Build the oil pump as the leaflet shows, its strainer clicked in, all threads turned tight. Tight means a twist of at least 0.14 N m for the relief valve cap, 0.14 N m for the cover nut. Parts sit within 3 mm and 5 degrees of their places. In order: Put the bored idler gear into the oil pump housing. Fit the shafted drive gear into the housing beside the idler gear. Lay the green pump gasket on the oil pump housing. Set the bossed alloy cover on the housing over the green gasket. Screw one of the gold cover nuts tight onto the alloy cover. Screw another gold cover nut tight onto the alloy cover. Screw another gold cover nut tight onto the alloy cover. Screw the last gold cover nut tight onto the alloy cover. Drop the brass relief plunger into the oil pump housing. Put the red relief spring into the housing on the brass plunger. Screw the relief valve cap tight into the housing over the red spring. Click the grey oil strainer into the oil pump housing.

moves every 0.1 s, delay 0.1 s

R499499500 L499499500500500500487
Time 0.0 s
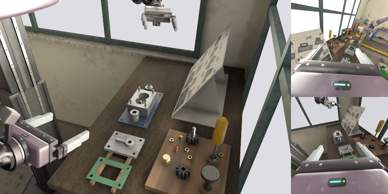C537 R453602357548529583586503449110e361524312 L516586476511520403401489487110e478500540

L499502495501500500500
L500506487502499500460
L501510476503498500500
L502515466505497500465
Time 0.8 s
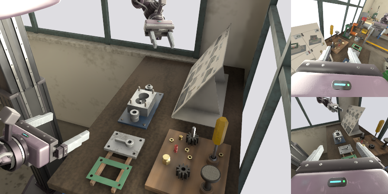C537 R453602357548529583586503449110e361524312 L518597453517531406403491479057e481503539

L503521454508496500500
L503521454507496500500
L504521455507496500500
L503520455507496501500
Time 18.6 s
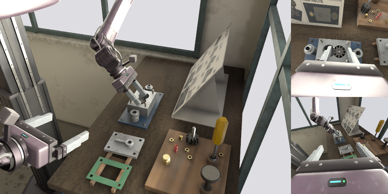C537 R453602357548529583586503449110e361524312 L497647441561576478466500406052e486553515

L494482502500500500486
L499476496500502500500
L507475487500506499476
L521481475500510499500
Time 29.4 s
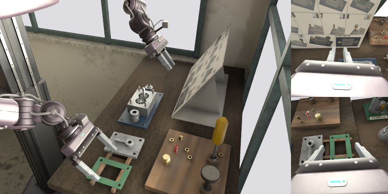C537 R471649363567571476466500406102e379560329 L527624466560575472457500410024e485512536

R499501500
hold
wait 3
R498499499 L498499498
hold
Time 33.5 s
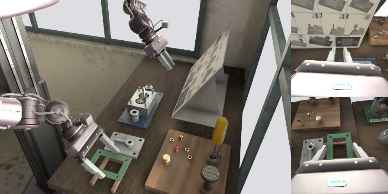C537 R474646363567571477467500406086e379559329 L527624466560575472457500410024e485513536

R497492533500482500500
R498493544500476499500
R500492551500472500500
R503492553500471500500
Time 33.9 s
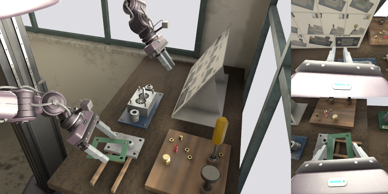C537 R474642376571571494492500400086e380557326 L527624466560575472457500410024e485513536

R507493553501471500500
R510493552501472500500e530496503
R512492551500473500500 L499500499
R513493551500473500500
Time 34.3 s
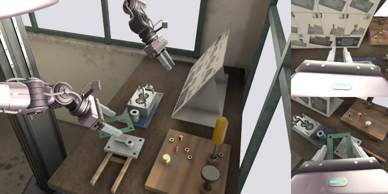C537 R477639400566571525536500407086e389555327 L527624466560575472457500410024e485513536

R514493549500474500500
R516492548500475500500
R518493546500475500500
R521493544501477500500
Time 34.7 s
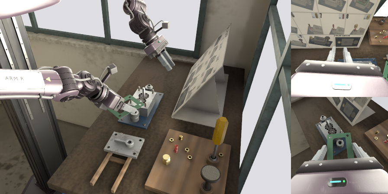C537 R484636423551571549570499428086e407554333 L527624466560575472457500410024e485513536

R522493542501478500500
R521494539500480500500
R518497533500483500500
R511506521500489500500
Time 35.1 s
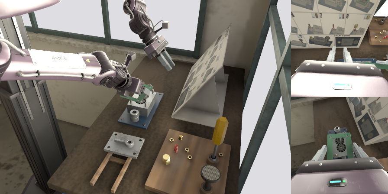C537 R494634442531570564590500456086e426551347 L527624466560575472457500410024e485513536

R505515509500495500500
R500518502
R498514499
R498507499
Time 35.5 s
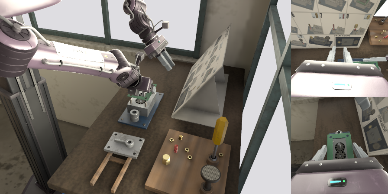C537 R498639448524570567594500466086e431552358 L527624466560575472457500410024e485513536

L499499500
R499500500
hold
hold
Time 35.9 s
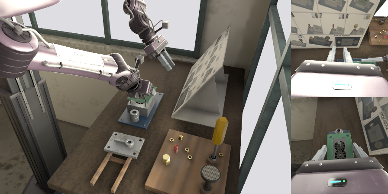C537 R497641448524570567594500466086e431552359 L527624466560575472457500410024e485513536

R498501500
R498504500
R498505500
R498504500
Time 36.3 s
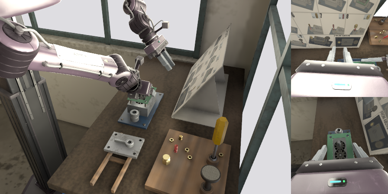C537 R497643448524570567594500466086e431553360 L527624466560575472457500410024e485513536

R499504499
R499505499
R498505500
R499504500
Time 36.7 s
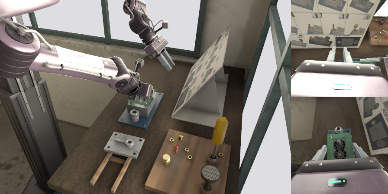C537 R497645448524570567594500466086e431554361 L527624466560575472457500410024e485513536

R499504499
hold
R498500500
hold
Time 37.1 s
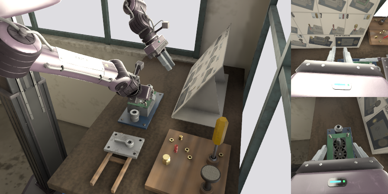C537 R497647448524570567594500466086e431555362 L527624466560575472457500410024e485513536

hold
R499499500500500500513
hold
hold
hold
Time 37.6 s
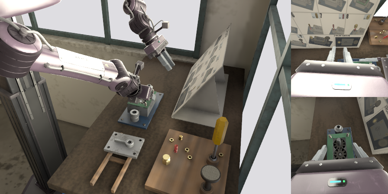C537 R497647448524570567594500466086e431555362 L527624466560575472457500410024e485513536

hold
hold
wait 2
R497491496
R496483492
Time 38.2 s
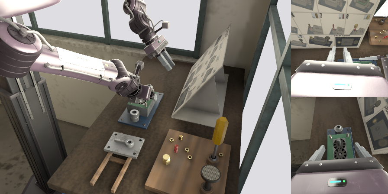C537 R497646448524571567594500466099e431554361 L527624466560575472457500410024e485513536

R494479484500505500500
R491479477500511500503
R490488470500520500500
R490499466500528500500
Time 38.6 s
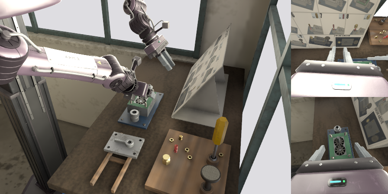C537 R495639441529571564591500458099e427552350 L527624466560575472457500410024e485513536

R488505464500531500500
R488505463500532499500
R488505463500532499500
R488506462500532500500
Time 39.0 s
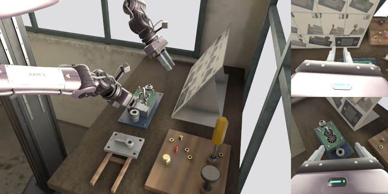C537 R491639425555571544563500422102e410558339 L527624466560575472457500410024e485513536

R487506461500532500500
R486505461500532500500
R485505461500532500500
R485505462499531499500
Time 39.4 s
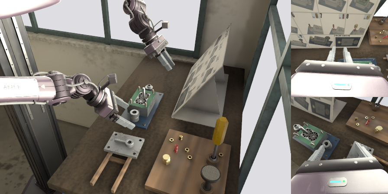C537 R486642408569571513518500402102e397563337 L527624466560575472457500410024e485513536

R487508465499529499500
R490510470500525500500
R496512481500515500500
R503511492
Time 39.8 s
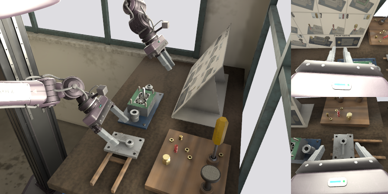C537 R480645392568571482474500403102e393567341 L527624466560575472457500410024e485513536

R503507498
hold
hold
hold
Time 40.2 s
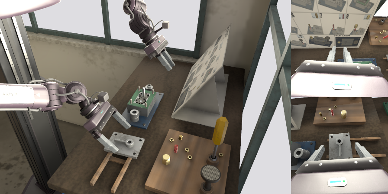C537 R481649390567571479470500405102e393569343 L527624466560575472457500410024e485513536

hold
R502504499
R504508498
R504510498
R503510499
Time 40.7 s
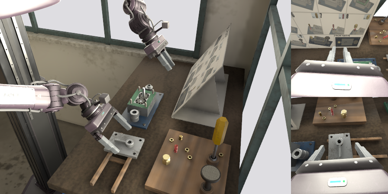C537 R482651390567571479470500405102e394569344 L527624466560575472457500410024e485513536

R502508499
R501506499
R500503499
hold
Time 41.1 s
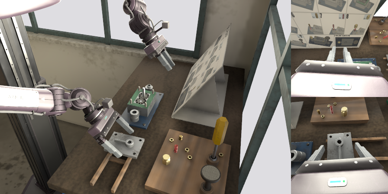C537 R484655389567571479470500405102e394570346 L527624466560575472457500410024e485513536

hold
R499499500500500500460
R499499500500500500460
R499499500500500500460
hold
R499500500500500499460
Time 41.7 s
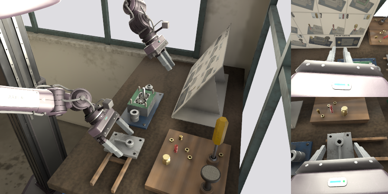C537 R484655389567571479470500405086e394570346 L527624466560575472457500410024e485513536

R499500500500500499490
R499500500500500500490
R499500500500500500490
hold
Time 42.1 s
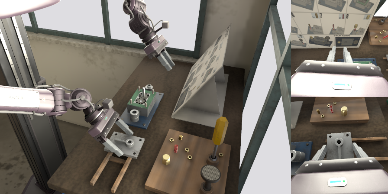C537 R484655389567571479470500405085e395570346 L527624466560575472457500410024e485513536

hold
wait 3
R499492500
R499483500
R500475500
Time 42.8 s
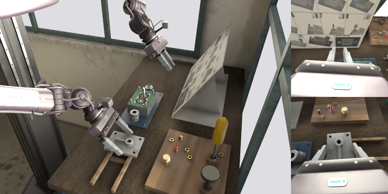C537 R484653389567571479470500405085e394570346 L527624466560575472457500410024e485513536

R498472503500498499500
R495475513500488499500
R492480525500478500500
R492485533500472500500
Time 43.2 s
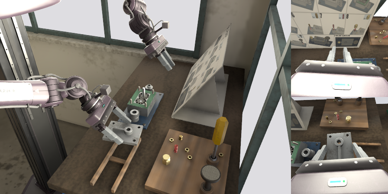C537 R483643393569571488483500402085e393566340 L527624466560575472457500410024e485513536

R494488537500469500500
R499490539500469500500
R504490541500469500500
R507490542500469500500
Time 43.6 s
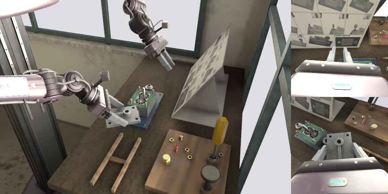C537 R482638410568571520529499404085e395561334 L527624466560575472457500410024e485513536

R509490542501469500500
R512490542501469500500
R515490542500469500500
R520489543500470500500
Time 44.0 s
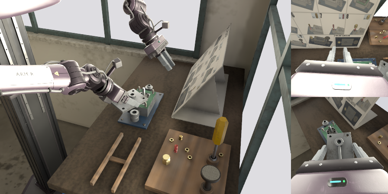C537 R487634429551571549570500428085e407557336 L527624466560575472457500410024e485513536

R522490541500472500500
R520494534500477500500
R515499526500482500500
R507506514500490500500
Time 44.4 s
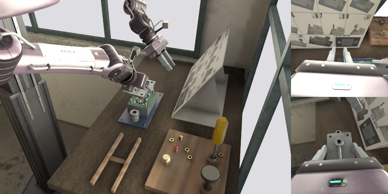C537 R496632446527571565592500461085e427551349 L527624466560575472457500410024e485513536

R502509503500497499500
R498506499
R498501499
hold
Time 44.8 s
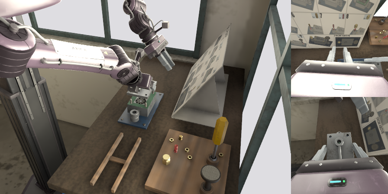C537 R497635448524571566594500467085e431551356 L527624466560575472457500410024e485513536

hold
hold
hold
R498499499
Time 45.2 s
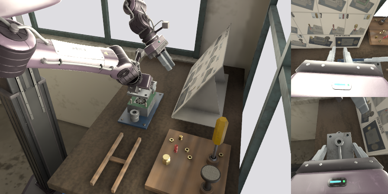C537 R498635448524571566594500466085e431551356 L527624466560575472457500410024e485513536

R498502499
R498504499
R498504500
R499504499
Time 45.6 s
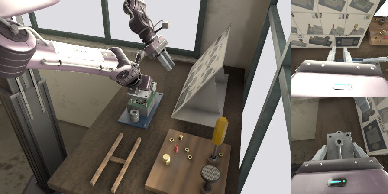C537 R497637448524571566594500467085e431551357 L527624466560575472457500410024e485513536

R499504499
R498504500
R498504500
R499504499
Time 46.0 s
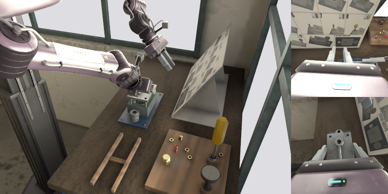C537 R497640448524571566594500466085e431552358 L527624466560575472457500410024e485513536

R499504499
R498504500
R498504500
R498504500
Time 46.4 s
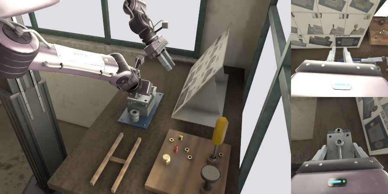C537 R498642448524571566594500466085e431553360 L527624466560575472457500410024e485513536

R499504499
R499504499
R498503500
R498503500
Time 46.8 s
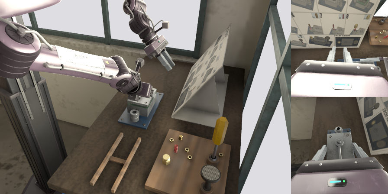C537 R497645448524571566594500466085e431554361 L527624466560575472457500410024e485513536

R499503499
R499502499
R498500500
hold
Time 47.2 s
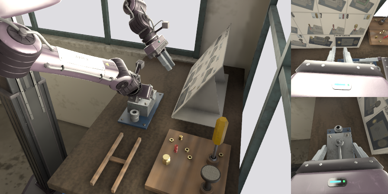C537 R498646448524571566594500466085e431555362 L527624466560575472457500410024e485513536

hold
R499499499500500500513
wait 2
R498499500
hold
